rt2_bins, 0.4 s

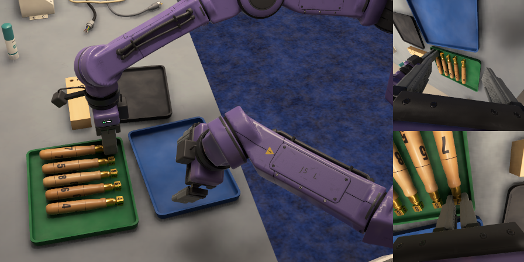R 662 -370 22, 0 0 -100, -20 -98 0, 13. L 595 -120 150, 17 -59 -79, 44 76 -47, 94. Camera 901 636 976, -30 -68 -67, -91 41 -1

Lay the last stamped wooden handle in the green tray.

0 128 128 128 128 128 128 193 128 128 128 128 128 128 0
